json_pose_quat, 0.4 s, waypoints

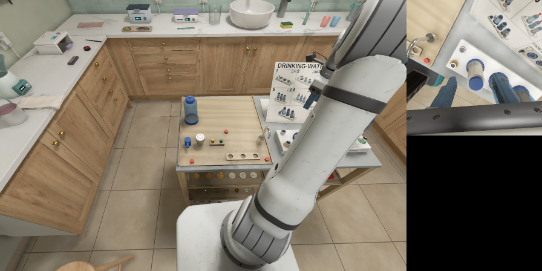R 471 -338 241, 0 0 -100, 56 -83 0, 60. Base. Camera -2 142 703, 60 -6 -80, -10 -100 0
{"arm": {"position": [0.471, -0.338, 0.241], "rotation": [0.001, -0.957, -0.291, 0.000], "gripper": 0.060}, "base": [0.000, 0.000, 0.000]}

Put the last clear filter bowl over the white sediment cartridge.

{"arm": {"position": [0.527, -0.177, 0.232], "rotation": [0.002, -0.854, -0.521, 0.000]}}
